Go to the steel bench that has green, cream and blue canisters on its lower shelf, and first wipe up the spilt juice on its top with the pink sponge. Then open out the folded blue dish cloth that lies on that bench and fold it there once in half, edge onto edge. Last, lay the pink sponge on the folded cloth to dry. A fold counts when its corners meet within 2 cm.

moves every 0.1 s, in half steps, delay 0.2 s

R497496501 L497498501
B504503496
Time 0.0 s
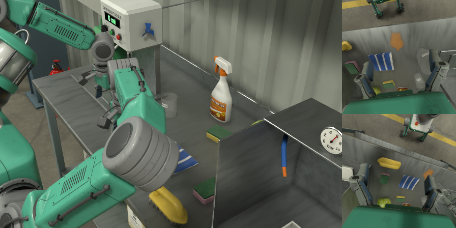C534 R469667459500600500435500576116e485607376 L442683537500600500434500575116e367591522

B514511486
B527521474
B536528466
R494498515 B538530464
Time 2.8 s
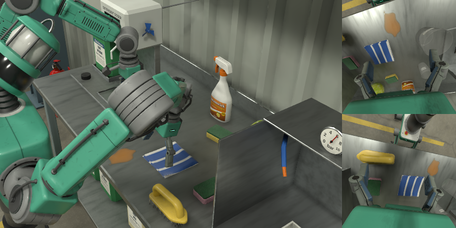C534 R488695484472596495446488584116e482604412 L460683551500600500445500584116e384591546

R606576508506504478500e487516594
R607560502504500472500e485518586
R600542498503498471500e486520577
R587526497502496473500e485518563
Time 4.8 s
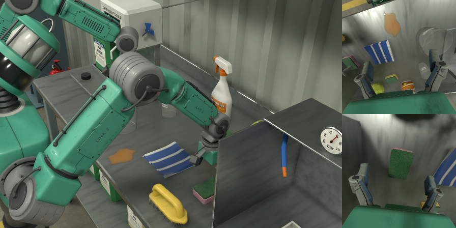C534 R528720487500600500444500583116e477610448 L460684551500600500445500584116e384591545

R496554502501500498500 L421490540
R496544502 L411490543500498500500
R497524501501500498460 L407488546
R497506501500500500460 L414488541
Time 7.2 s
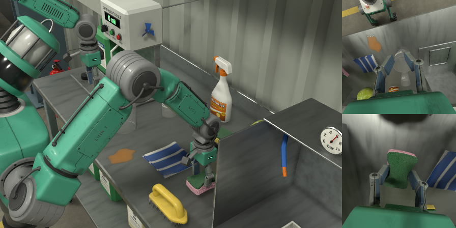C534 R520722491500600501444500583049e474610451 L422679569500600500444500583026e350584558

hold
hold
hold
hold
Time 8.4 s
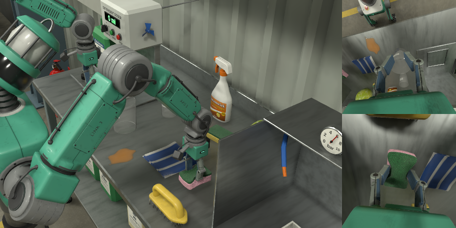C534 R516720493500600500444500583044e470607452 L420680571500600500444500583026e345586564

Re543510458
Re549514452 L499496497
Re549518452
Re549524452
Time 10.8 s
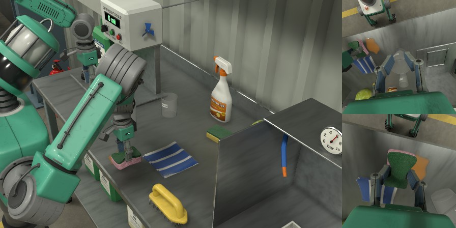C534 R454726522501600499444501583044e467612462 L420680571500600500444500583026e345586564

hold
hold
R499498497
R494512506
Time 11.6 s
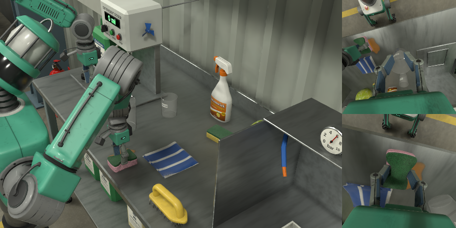C534 R450732526500600500444500583045e464616469 L420679571500600500444500583026e345586564

R468502539e499530525
R471500539e508534523
R475500539e511538520
R494502538e518542517
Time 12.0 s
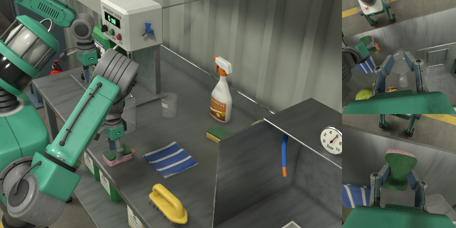C534 R444733535500600500444501583045e461620474 L420679571500600500444500583026e345586564

R514502536e518538513
R529500533e518532508
R539500525
R542500508
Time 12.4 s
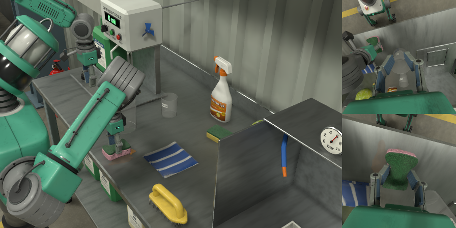C534 R444733543500600500444500583045e464627477 L420680571500600500444500583026e345586564

R542500487
R536500470
R528500459
R514500452
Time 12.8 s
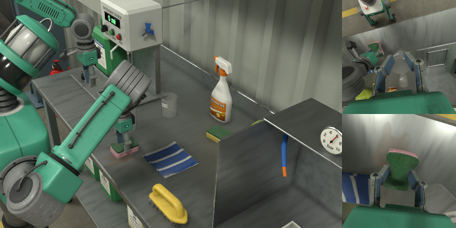C534 R452733544500600500444500583045e468630476 L420680571500600500444500583026e345586564

R500500447e513482477
R497500445
R501500445
R511502449
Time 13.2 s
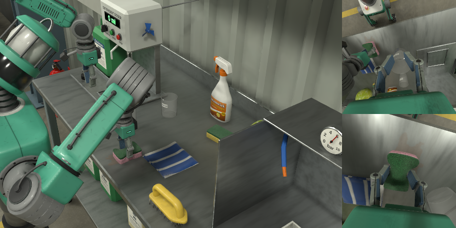C534 R454733535500600501444500583045e471626471 L420680571500600500444500583026e345585564

R520498454
R524478466498508499500
R526458478498518499500
R533450482500528500500
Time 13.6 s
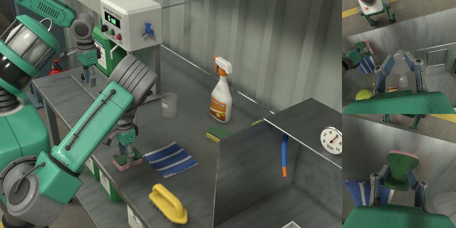C534 R457732525500600500444500583045e473621466 L420680571500600500444500583026e345585564

R540454482500534500500
R549462480500538500500
R553472480500538500500
R557480477500536500500
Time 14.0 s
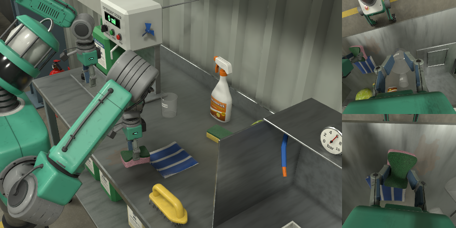C534 R465723522500600500463500593044e474614458 L420679571500600500444500583026e345585564

R558486476500536500500
R558492476498538499500
R558496476498538499500 L504500493
R560496477500536500500 L525510477
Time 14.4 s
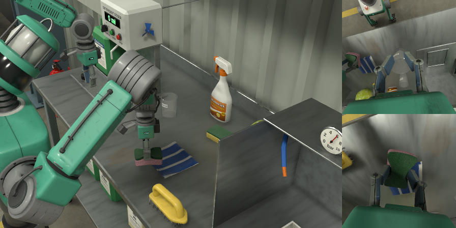C534 R477720517500600500491500600044e476611452 L420680571500600500444500583026e345585564

R560496477500536500500 L550520457
R560498477501536498500e518508485 L568528442
R558498476501538498500 L577532438
R558498476500538500500 L579534435
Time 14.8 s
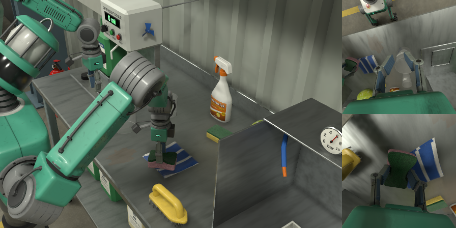C534 R490719513500600500518500598044e478611448 L428683565500600500444500583026e352585562

R558496476500536500500 L578536436
R558498476500536500500 L578540441e593530479
R557498477499536497500 L579544446e592538481
R556500479499536497500 L579548451e591544478
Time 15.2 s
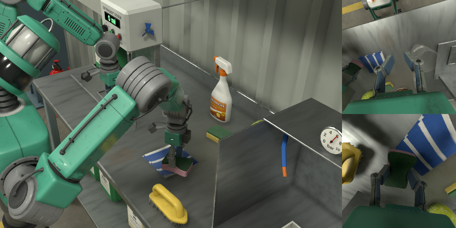C534 R503720508500600500545500589044e481612445 L445691552499600500444499583026e372588555

R556500479500538500500 L580552454e590550476
R557506477500538500500 L579554455e587554476
R554512478501536498500 L574558460e583560476
R550524481501530498500 L563568467e576564479
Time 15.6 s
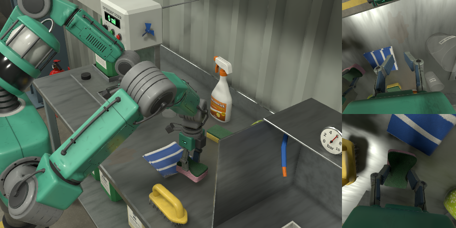C534 R515720503500600500568500573044e484614443 L462703541499600500444500583026e391597550

R546536480500524500500 L547576474e566564485
R533542487498514499500 L527572485e551554492
R516542493 L509558496e535540499
R503524499 L499530502
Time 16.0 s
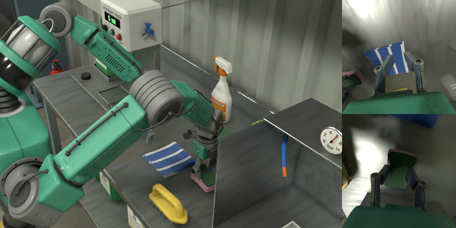C534 R527727499500600500582500557044e488619443 L475718534499600500444500583026e407610544

R497504501501500498500
hold
hold
hold
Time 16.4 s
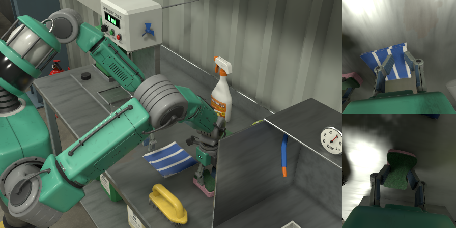C534 R528732498500600500582500557044e490623444 L475724534500600500444500583026e412614544

hold
L496498502
L497498505
L497498505
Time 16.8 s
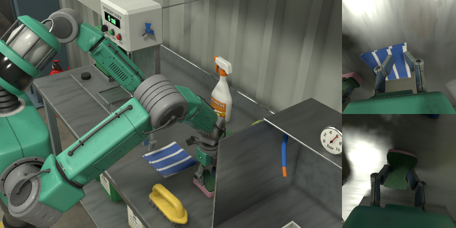C534 R528732498500600500583500557044e490623444 L476724534500600500444500583026e411614544

hold
hold
R497498501500500500535 L501518503e513522514
L504540505e524538523
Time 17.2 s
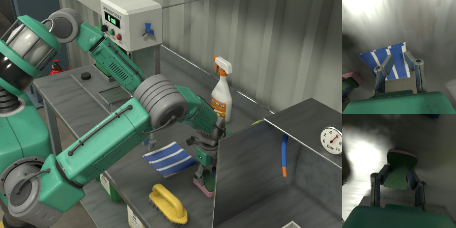C534 R528732498500600500582500557044e490623444 L475725534500600500444500583026e411614544

R497500501 L506546506e526542519
R497494501 L507538504e521534508
R496470500 L502528501e517528503
R496444500 L497520501
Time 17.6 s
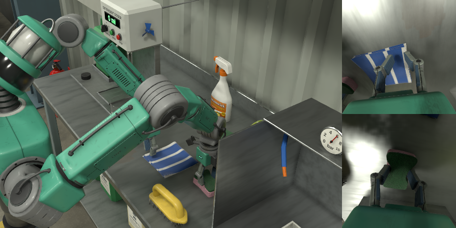C534 R528732498500600500583500556049e490623444 L477733535500600500444500583026e415620547

R496432500 L497514501
R496436500500500500460 L496510500
R497456501500500500460
R499476502500500500460
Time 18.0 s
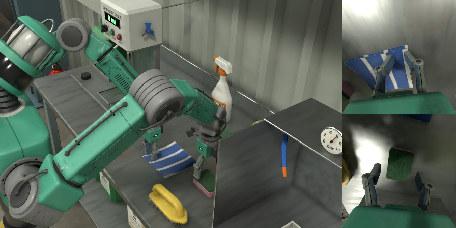C534 R528721498501600500583500556080e488618442 L477737535500600500444500583026e417623547

R499492502499500502460
hold
hold
R497496501
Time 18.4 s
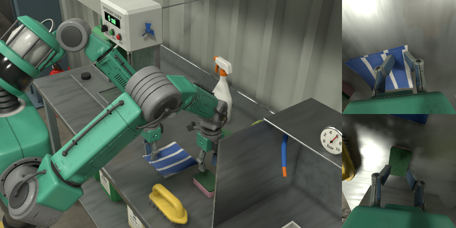C534 R528717498500600500583500556040e486616440 L477737535500600500444500583026e417623547

hold
hold
hold
hold
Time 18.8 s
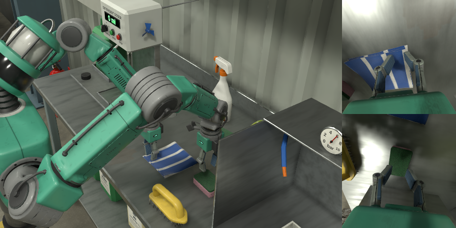C534 R528717498500600500583500556034e486616440 L477737535500600500444500583026e417623547

hold
R495498504
hold
hold
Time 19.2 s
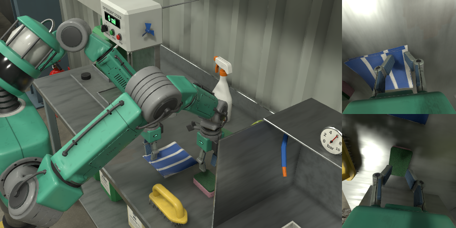C534 R528717498500600500583500556034e486616440 L477737535500600500444500583026e417623547

R499496502
hold
hold
L496498500
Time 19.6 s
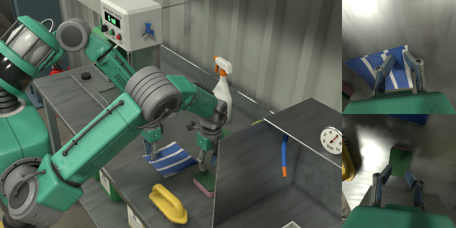C534 R528717499500600500583500556034e486616441 L477737535500600500444500583026e417623547

L496494500
L497494501
hold
hold
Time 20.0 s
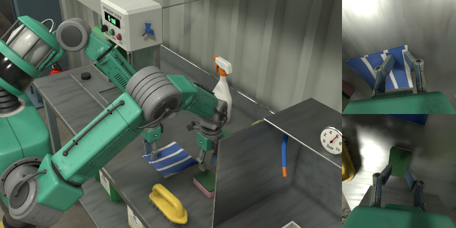C534 R528717499500600500583500556034e486616441 L477737535500600500444500583026e417623547

L496496500501500498490
L497496501501500498490
L497496501500500500490
hold
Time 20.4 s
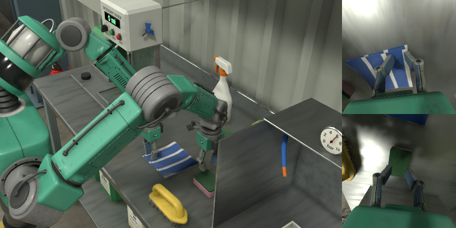C534 R528717499500600500583500556034e486616441 L477736535500600500444500583026e416623547

L497498501500500500492
L497498501500500500492
L496498500500500500492
hold
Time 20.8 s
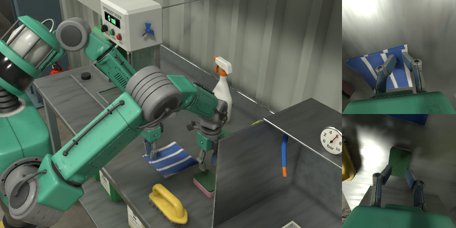C534 R528717499500600500583500556034e486616441 L477736536500600500444500583016e417623547

hold
L498496499500500500495
hold
hold
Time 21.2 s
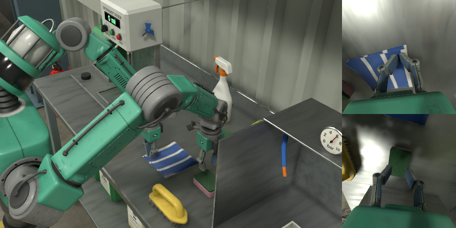C534 R528717499500600500583500556034e486616441 L477736536500600500444500583005e417623547

L497498501
hold
hold
hold
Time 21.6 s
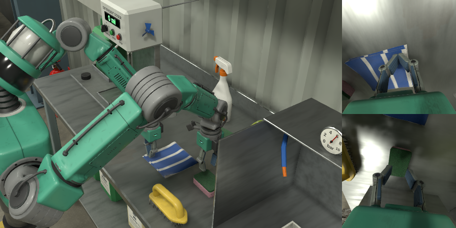C534 R528717499500600500583500556034e486616441 L477736535500600500444500583000e417623547

L497492501
L497488501500500500526
hold
L497494501
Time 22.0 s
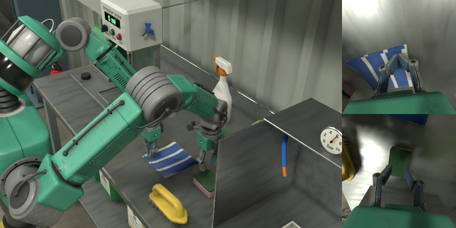C534 R528717499500600500583500556034e486616441 L477736536500600500444500583000e416622547

hold
hold
hold
hold
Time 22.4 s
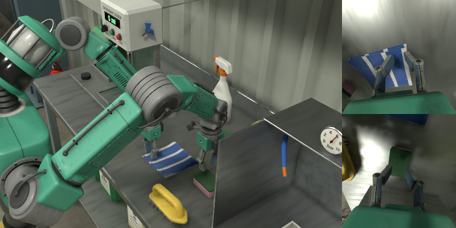C534 R528717499500600500583500556034e486616441 L477735536499600500444500583026e416622547

hold
L497500501
L497504501
L496506500
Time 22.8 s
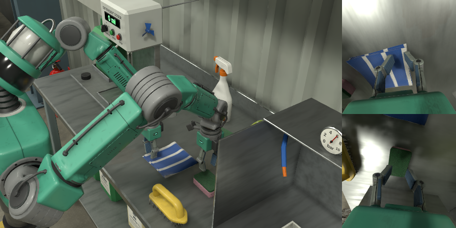C534 R528717499500600500583500556034e486616441 L477735536500600500444500583026e416622547

hold
L498500499
hold
L497498501
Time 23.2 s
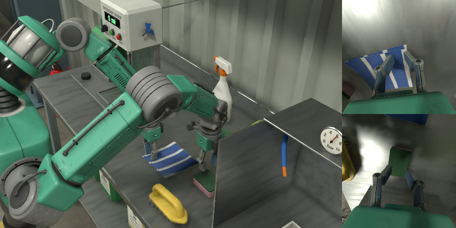C534 R528717499500600500583500556034e486616441 L477736536500600500444500583026e417623547

L497496501498500499490
L497496501499500497490
L496498500501500498490
hold
